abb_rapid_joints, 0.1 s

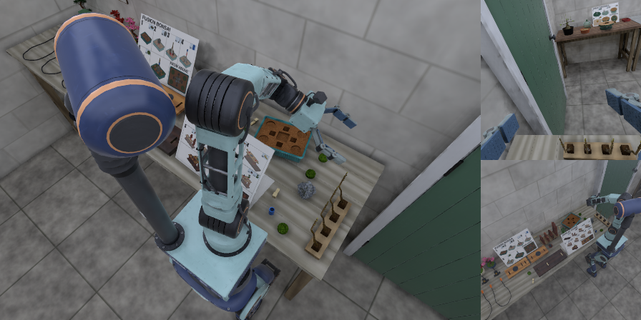R joints -13 0 0 128 -67 77 -56, 391 -178 401, 14 -89 -44, -98 -17 4, 138. Torso joints 380. Base. Camera -183 -208 1026, 46 33 -82, 58 -82 -1
MoveAbsJ [-12.5,0.1,-0.3,128.2,-67.0,76.8,-56.1], vmax, fine, tool0;
g_MoveTo 138.0;
Set_torso [379.8];
Set_base [0.0,0.0,0.0];

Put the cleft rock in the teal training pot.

MoveAbsJ [-10.5,2.0,-2.2,128.5,-67.5,68.3,-58.4], vmax, fine, tool0;
